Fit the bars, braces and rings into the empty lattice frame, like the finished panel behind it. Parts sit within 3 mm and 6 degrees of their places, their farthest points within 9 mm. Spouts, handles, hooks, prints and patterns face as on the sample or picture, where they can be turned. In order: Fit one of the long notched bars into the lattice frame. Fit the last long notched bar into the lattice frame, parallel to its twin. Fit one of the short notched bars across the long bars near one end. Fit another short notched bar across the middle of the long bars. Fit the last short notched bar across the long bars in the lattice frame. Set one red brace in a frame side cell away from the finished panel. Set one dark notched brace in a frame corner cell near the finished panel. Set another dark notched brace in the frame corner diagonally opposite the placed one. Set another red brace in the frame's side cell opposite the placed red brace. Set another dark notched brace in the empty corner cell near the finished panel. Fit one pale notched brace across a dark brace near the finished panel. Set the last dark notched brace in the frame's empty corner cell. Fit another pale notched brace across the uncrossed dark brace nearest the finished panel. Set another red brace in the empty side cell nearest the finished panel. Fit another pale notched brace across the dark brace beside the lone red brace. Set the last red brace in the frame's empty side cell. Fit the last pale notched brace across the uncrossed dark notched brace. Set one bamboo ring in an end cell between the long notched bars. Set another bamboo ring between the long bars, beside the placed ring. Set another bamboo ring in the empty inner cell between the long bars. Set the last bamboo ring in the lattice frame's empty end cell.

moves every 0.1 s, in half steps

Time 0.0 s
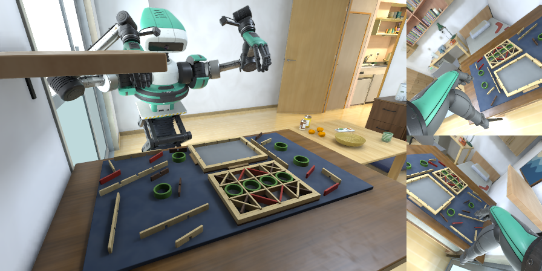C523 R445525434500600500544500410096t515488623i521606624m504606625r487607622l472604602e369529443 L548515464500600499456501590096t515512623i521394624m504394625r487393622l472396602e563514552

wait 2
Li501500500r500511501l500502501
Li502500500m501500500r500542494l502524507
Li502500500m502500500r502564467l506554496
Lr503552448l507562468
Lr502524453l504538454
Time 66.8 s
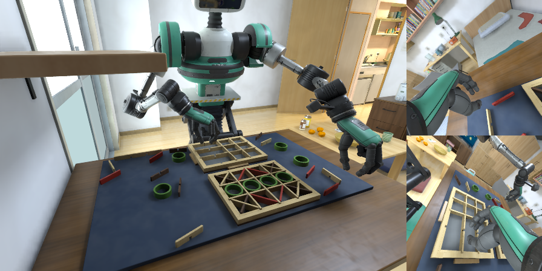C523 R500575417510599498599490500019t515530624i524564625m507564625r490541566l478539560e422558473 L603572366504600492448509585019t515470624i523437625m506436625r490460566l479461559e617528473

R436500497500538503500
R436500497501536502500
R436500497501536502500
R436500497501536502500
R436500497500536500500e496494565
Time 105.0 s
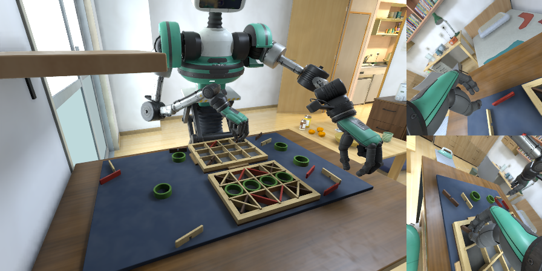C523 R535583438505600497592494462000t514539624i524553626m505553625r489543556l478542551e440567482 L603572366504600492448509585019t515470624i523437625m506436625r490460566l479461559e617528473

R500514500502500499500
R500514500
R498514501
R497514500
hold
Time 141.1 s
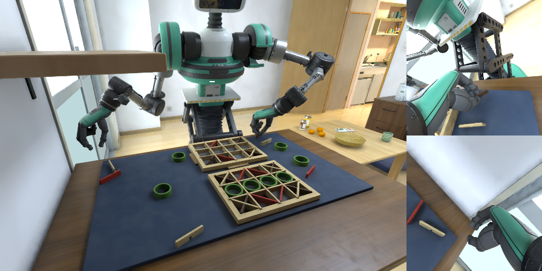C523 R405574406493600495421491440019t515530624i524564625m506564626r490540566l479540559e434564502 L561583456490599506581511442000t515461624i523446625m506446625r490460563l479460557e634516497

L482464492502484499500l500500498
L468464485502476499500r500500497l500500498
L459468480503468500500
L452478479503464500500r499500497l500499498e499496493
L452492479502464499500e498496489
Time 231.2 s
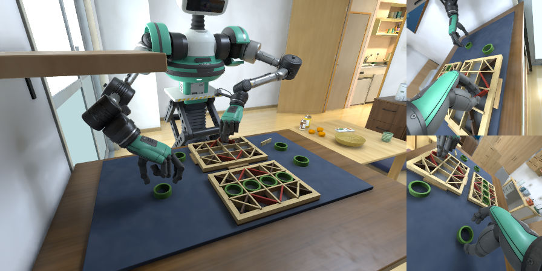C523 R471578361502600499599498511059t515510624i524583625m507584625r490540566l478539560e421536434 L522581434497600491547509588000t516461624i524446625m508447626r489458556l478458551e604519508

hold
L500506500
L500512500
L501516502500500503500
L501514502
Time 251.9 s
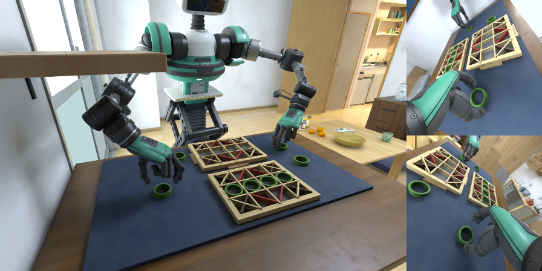C523 R471578361502600499599498511059t515510624i524583625m507584625r490540566l478539560e421536434 L577583430499600498569502573058t515490624i523417625m507416625r490460566l478461560e612512525

L500510500t500494500i500505500m500505500
Li500505500m500505500
L498500501t500495500i500505500m500505500
L498500501t500496500i500504500m500505500
Lt500496500i500504500m500505500
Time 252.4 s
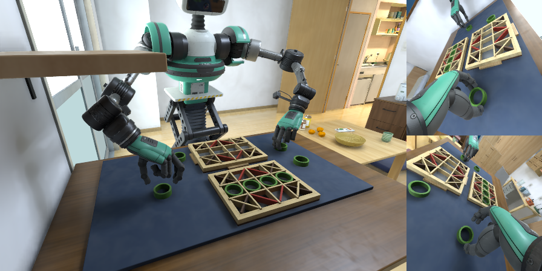C523 R471578361502600499599498511059t515510624i524583625m507584625r490540566l478539560e421536434 L577584430499600498569502573045t515484625i523424625m506424626r490460566l478461560e611513525

Lt500501500i500501501m500501500
Lt501495499i500501500m500502499l500500499
Lt501489498i500503499m500504498r500500497l501500497
L500498500t501484498i500506499m500506498
L500486500t501486498m500507498r500500497
L497472500i499508499m500508498r500500497l501500497
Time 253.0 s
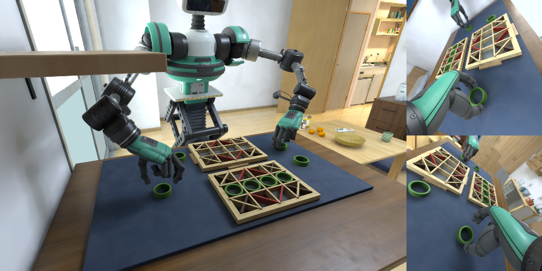C523 R471578361502600499599498511059t515510624i524583625m507584625r490540566l478539560e421536434 L577583430499600498569502573042t515482624i524424625m507424625r490460563l479461557e612513525

L483466499497494500500
L466464498497488497500t500486498r500500497e505476503
L442464495496482495500i499507499r500500497l500500498e503474492
L421466492495478494500
L411478490495474494500
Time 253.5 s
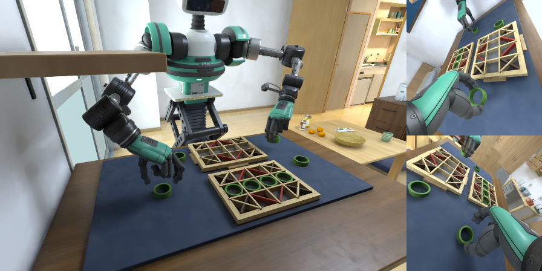C523 R471578361502600499599498511059t515510624i524583625m507584625r490540566l478539560e421536434 L568575429502600496561502579042t515482624i524425625m507424625r490460559l479461554e612508524

L411490490495472494500r500499498l500499498
L411502493495474494500
L415506492493474492500
L431512491495478494500r499499499l500499499
L452516494497484497500
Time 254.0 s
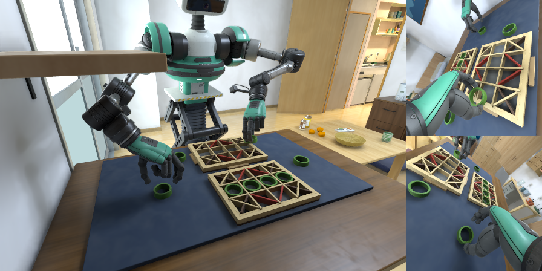C523 R471578361502600499599498511059t515510624i524583625m507584625r490540566l478539560e421536434 L545574426509599492541503591042t515482624i524425625m507424625r491460557l479460552e607513512

L476512497499492498500
Lr500498499l500499500
hold
hold
L500504500501500502500
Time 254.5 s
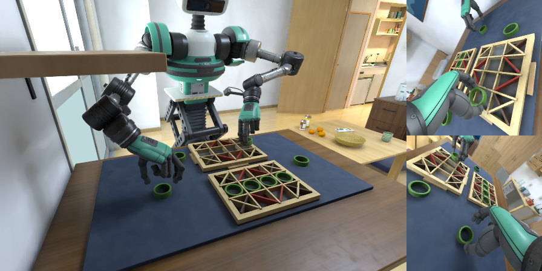C523 R471578361502600499599498511059t515510624i524583625m507584625r490540566l478539560e421536434 L540576425511599492536504593042t515482624i524425625m507424625r490457556l478458551e606515510

L498508501504500502500
L498510501
L498508501
L497506503
L495502504
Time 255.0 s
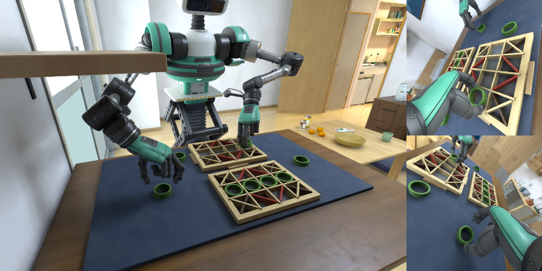C523 R471578361502600499599498511059t515510624i524583625m507584625r490540566l478539560e421536434 L540579426510599494536502593042t515482624i524425625m507424625r490457556l478458551e605516509

L497502503504500505500
L502506499505500509500
L506510498506500513500
L506512498507500517500t502486498m499508499
L504508499505500512500
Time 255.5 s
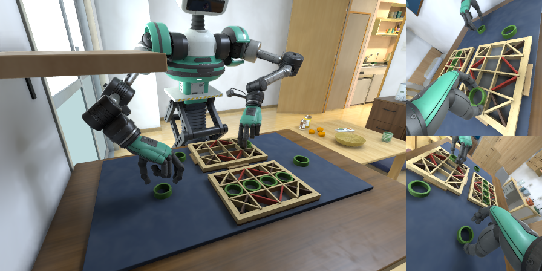C523 R471578361502600499599498511059t515510624i524583625m507584625r490540566l478539560e421536434 L540580426500600498536502593042t514482624i524425625m507425625r490457556l478458551e606516510

hold
hold
L500502500t502489498i500505499m500505499
L500498500t501496500i500501500m500502500
Lt500501500i500499500m500499500
Li500498500m500498500
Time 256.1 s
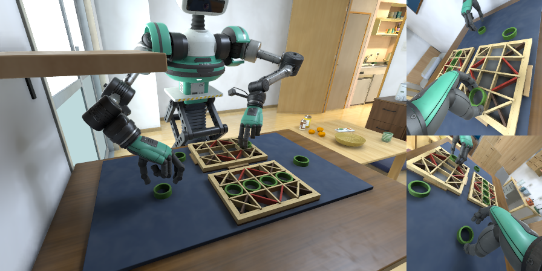C523 R471578361502600499599498511059t515510624i524583625m507584625r490540566l478539560e421536434 L540580426499600499536501593043t515483625i524425625m506425625r490457556l478458551e606516510

Lt500501500i500498500m500498500
Lt500502500i500497500m500497500
Lt500504500i500496500m500496500r500501501l500501501
Lr500503503l500500503
Lt500502500r500502506l500501503
L500494500i500499500r500501504l501502506
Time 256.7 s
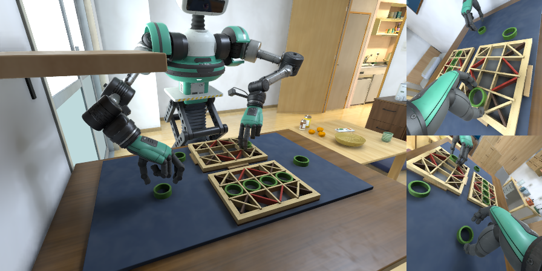C523 R471578361502600499599498511059t515510624i524583625m507584625r490540566l478539560e421536434 L540580425499600499536501593053t515488625i524420625m506419625r490460559l478459553e606516510

L500484500r500500503e503486497
L500478500t500495500i500505500m500505500r500500505l501501505
L500486500t500489500i500510500m500510500
L501494502t500488500i500511500m500512500
Lt500497499i500502500m500502499
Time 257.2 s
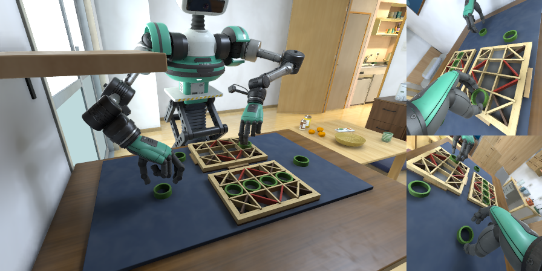C523 R471578361502600499599498511059t515510624i524583625m507584625r490540566l478539560e421536434 L540577426499600499536501593033t515478625i524429625m506429626r490460566l479461560e606514510

L503498500497500500500t500500499i500501500m500501500
Lt500501500m500501500
L501500502t501494499i500504499m500505499l500500499
L500500503499500498500t501489498i499506499m500506498r500500497l500500497
Lt500498500i500502500m500501500r500500501l500501500
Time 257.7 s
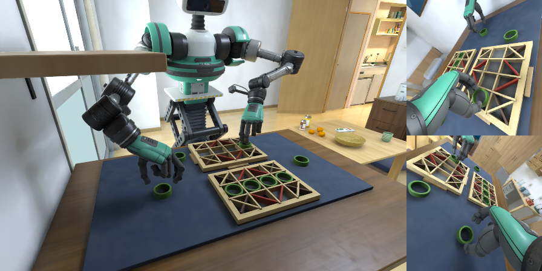C523 R471578361502600499599498511059t515510624i524583625m507584625r490540566l478539560e421536434 L540577426500600497536503593024t516472623i523433625m506433624r490460564l479461558e607514511

L500506500t500500501m500500501r500500501l500500501
L500510500t499504502m500498502
L500512500t500499500i500501500m500501500
L500512500t500501500i500499500m500499500
L498512501
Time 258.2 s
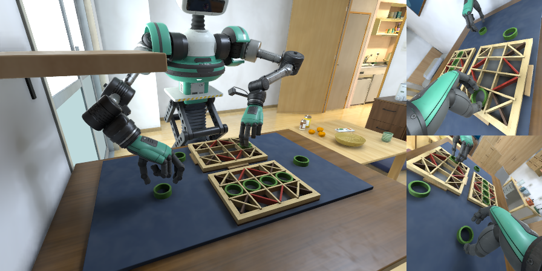C523 R471578361502600499599498511059t515510624i524583625m507584625r490540566l478539560e421536434 L541579426500600497536503593027t515475624i524432625m506432625r490460566l478461560e606515511

L501512502
L501512502i500499501
L501512502
hold
hold
hold
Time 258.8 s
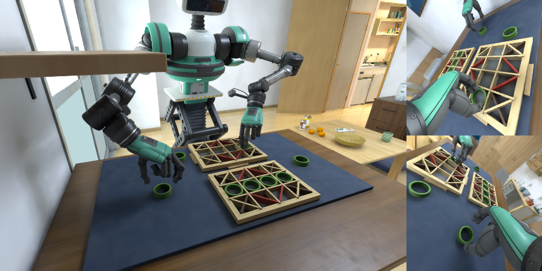C523 R471578361502600499599498511059t515510624i524583625m507584625r490540566l478539560e421536434 L540580426499600496536504593029t515475624i523432625m506431625r490460566l478461560e606516511

L503498503t500504500i500494500m500496500
L504484502
L516470491500504500500t500509500i500489500m500492500
L534464481500508500500t500512500i500489500m500489500
L556476469500514500500i500491500m500490500
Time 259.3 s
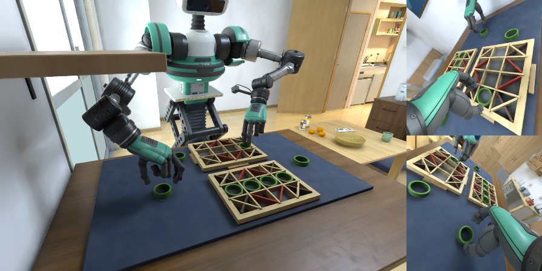C523 R471578361502600499599498511059t515510624i524583625m507584625r490540566l478539560e421536434 L544576424499600497539503592047t515484624i524421626m506423625r490460566l478461560e607513512

L573488459500518500500
L585496454500520500500
L587498453500522500500
L584498453500522500500
L582500454500522500500
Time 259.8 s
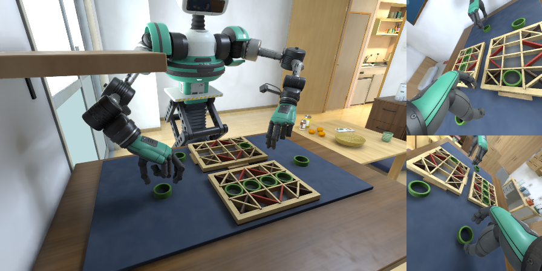C523 R471578361502600499599498511059t515510624i524583625m507584625r490540566l478539560e421536434 L566574412499600498555502584058t515490624i524417625m506417625r490460566l478461560e607511511

L582502454500522500500
L581504455499520498500e474510459
L566510463499516498500
L547514475499512498500
L523514490
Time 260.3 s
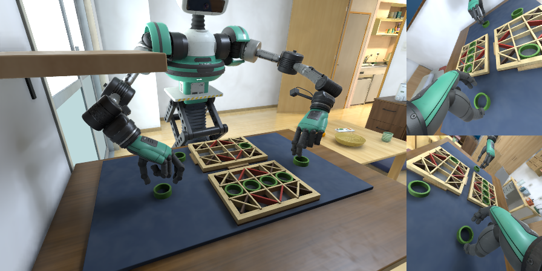C523 R471578361502600499599498511059t515510624i524583625m507584625r490540566l478539560e421536434 L584576402498600498568502573058t515490624i524417625m506417625r490460566l478461560e601514501

hold
hold
hold
hold
L502510499
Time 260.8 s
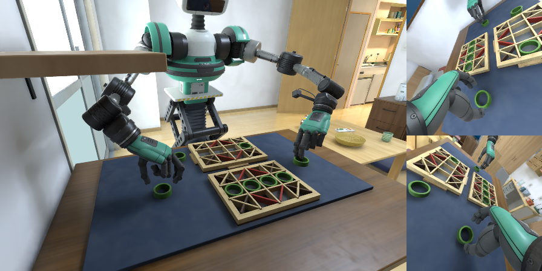C523 R471578361502600499599498511059t515510624i524583625m507584625r490540566l478539560e421536434 L585577402499600498568502573058t515490624i524417625m506417625r490460566l478461560e600514500

L502520499
L500526500
L498524501
L498522501
L500516500t500495500i500503500m500503500
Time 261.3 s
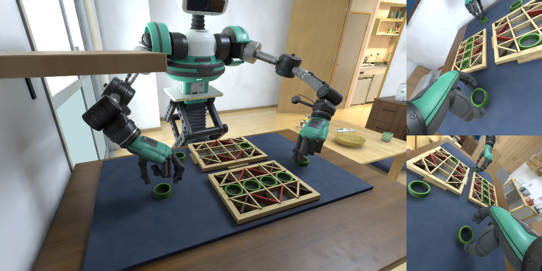C523 R471578361502600499599498511059t515510624i524583625m507584625r490540566l478539560e421536434 L585582402499600498568502573058t515490624i524417625m506417625r490460566l478461560e599517500

L500510500t500493500i500505500m500505500
L500504500
Lt500496500i500505500m500505500
Lt500496500i500505500m500505500
Li500505500m500505500
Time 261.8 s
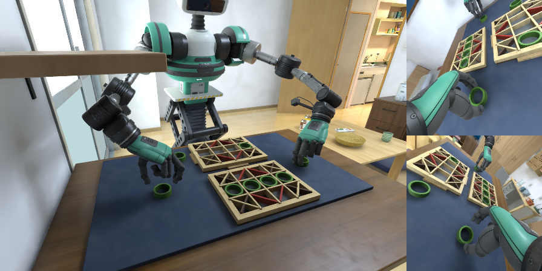C523 R471578361502600499599498511059t515510624i524583625m507584625r490540566l478539560e421536434 L585584402499600498568502573045t515483624i524423626m506423625r490460566l478461560e598518499

Lt500501500i501500500m500502500
Lt500495499i500502499r500500499
Lt501489498i499504499m500503499r500500497l501500497
L500498500t501484497i499507499m500506498
L500486500t501486498r500500497
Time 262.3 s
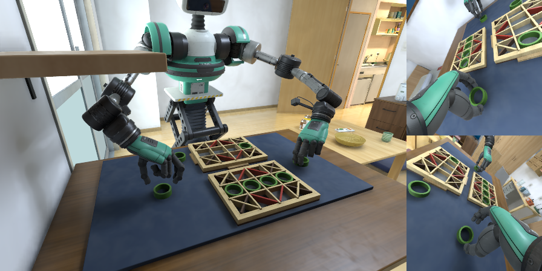C523 R471578361502600499599498511059t515510624i524583625m507584625r490540566l478539560e421536434 L585584402499600498568502573042t515482624i524424625m506425625r490460564l479461558e598518499

L497472503t501486498i499509499m500507498r500500497l501500497
L483466507498498501500
L464464513498494501500i499508499r500500497e523478523
L439464522497488503500r500500497l500500498e529474530
L419466529497484505500e529474536
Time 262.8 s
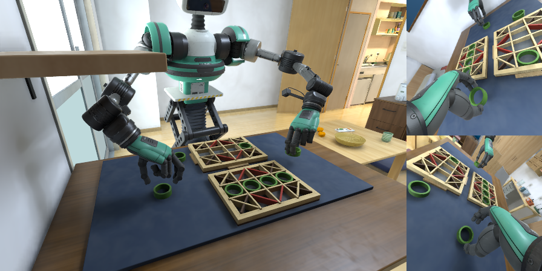C523 R471578361502600499599498511059t515510624i524583625m507584625r490540566l478539560e421536434 L576575405498600496563505577042t515482624i524424625m506425625r490460559l479461554e603513504

L409480533497482505500r500499497l500500498
L410490531495482504500
L409498533495484504500
L407498531497484505500r499499499l500499499
L407500531497482505500
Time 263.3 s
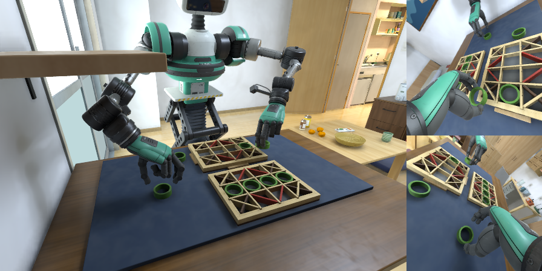C523 R471578361502600499599498511059t515510624i524583625m507584625r490540566l478539560e421536434 L551573413495600491550510586042t515482624i524424625m506425625r490459557l479460552e607510509

L409502533495482504500
L409504533495482504500r500498499l500499499
L412506530495482504500
L429512522496486501500
L452516515496490501500
